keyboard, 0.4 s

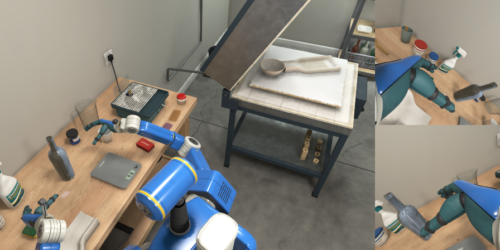R -493 1035 1011, -79 37 -50, -53 0 85, 96, tips 15 -12 123, 21 106 124, 4 106 125. L -566 973 598, -11 37 92, 91 -32 24, 96, tips 15 12 123, 21 -106 124, 4 -106 125. Base. Camera 1245, -1 69 72, 100 2 0

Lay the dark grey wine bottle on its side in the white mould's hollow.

R> a51 f50 s24 q1
